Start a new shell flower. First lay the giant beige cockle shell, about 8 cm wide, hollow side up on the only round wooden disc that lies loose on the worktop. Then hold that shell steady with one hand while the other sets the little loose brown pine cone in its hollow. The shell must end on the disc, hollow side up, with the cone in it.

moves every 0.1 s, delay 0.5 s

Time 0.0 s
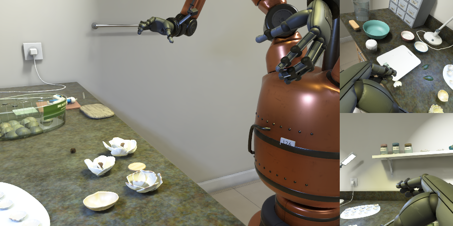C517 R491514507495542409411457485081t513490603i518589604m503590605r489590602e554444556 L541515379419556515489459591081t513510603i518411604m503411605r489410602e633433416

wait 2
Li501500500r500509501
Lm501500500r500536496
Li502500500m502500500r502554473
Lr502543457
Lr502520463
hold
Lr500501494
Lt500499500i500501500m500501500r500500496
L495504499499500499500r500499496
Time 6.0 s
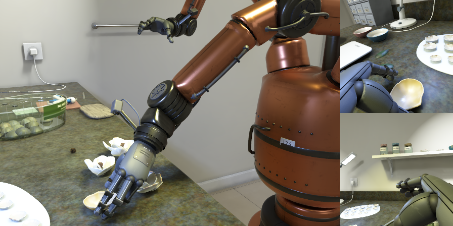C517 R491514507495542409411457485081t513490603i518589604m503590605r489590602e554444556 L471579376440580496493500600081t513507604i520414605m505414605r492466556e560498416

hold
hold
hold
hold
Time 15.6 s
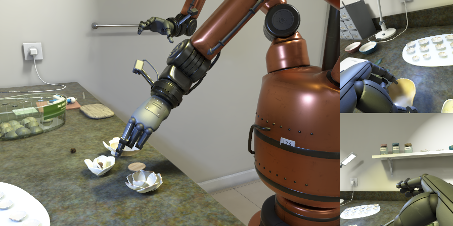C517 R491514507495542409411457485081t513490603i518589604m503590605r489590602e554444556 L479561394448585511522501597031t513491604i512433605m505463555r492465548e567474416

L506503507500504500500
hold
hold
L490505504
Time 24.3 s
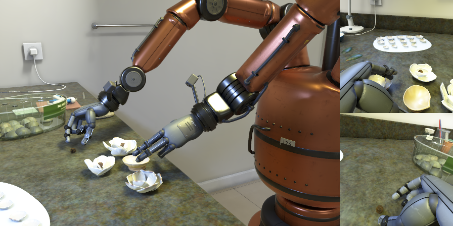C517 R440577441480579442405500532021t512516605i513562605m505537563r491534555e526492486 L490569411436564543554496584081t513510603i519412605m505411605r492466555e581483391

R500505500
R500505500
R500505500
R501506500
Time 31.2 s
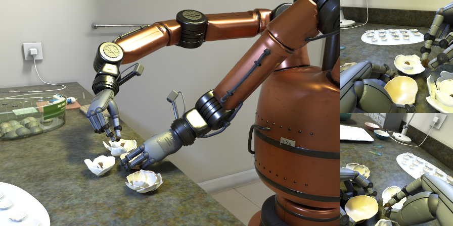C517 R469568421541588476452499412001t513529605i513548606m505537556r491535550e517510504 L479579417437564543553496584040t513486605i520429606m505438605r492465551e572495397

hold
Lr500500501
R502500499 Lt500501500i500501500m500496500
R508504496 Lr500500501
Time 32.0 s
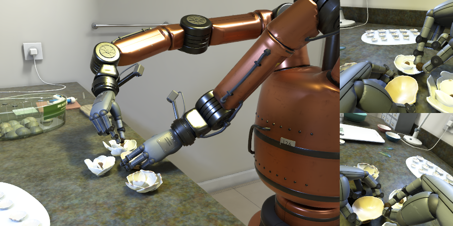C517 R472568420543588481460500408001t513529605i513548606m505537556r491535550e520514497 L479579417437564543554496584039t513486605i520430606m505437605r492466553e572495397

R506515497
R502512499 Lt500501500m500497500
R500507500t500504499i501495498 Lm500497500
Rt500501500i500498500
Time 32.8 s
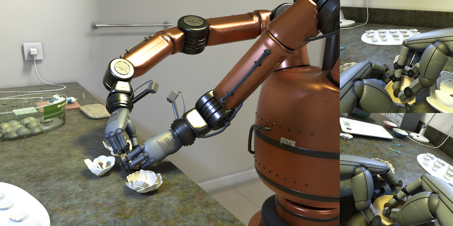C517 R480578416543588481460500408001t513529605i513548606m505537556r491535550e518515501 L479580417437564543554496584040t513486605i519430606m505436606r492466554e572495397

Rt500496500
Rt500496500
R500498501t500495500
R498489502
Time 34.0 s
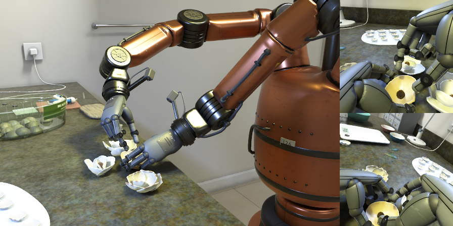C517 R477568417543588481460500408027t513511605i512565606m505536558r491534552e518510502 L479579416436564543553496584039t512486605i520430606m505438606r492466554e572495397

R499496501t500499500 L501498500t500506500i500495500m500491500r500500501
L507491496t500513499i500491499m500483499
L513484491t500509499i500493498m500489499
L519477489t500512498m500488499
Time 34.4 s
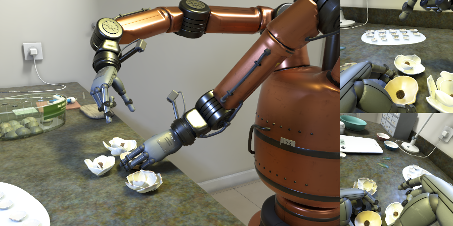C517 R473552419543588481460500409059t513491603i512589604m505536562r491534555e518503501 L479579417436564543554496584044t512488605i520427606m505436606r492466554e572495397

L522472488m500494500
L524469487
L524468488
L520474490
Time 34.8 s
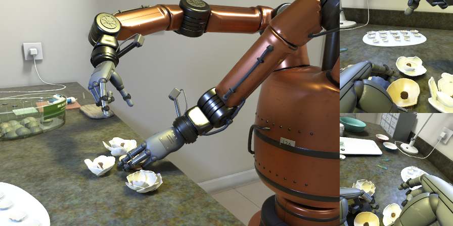C517 R472550420543588481460500409061t513489603i512589604m505536562r491534555e518502500 L481577415436564543553496584072t512502605i520415606m505419606r492466555e573493396

L513482494
L506491497
hold
hold
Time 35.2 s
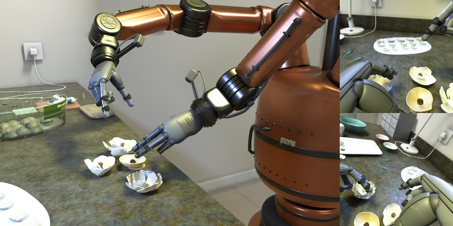C517 R472550419543588481460500409061t513489603i512589604m505536562r491534555e518502500 L491565410436564543553497584081t512510603i520412605m505410605r492466555e582481392

hold
hold
hold
hold
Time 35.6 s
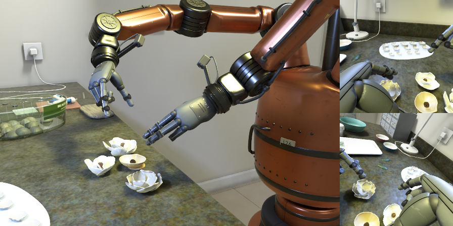C517 R472550419543588481460500409061t513489603i512589604m505536562r491534555e518502500 L496558407436564543554497584081t512511603i520412605m505410605r492466555e588473390

hold
hold
hold
hold
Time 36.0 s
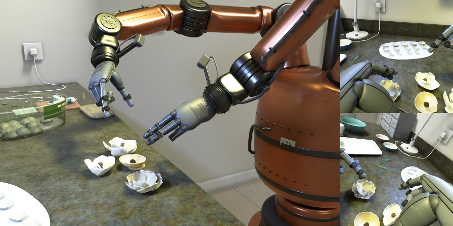C517 R472550419543588481460500409061t513489603i512589604m505536562r491534555e518502500 L496558407437564543554496584081t512511603i520412605m505410605r492466555e588473390

hold
hold
hold
hold
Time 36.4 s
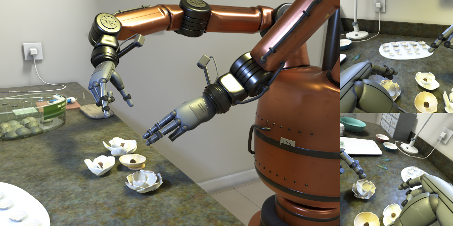C517 R472550419543588481460500409061t513489603i512589604m505536562r491534555e518502500 L496558407437564543554496584081t512511603i520412605m505410605r492466555e588473390

done
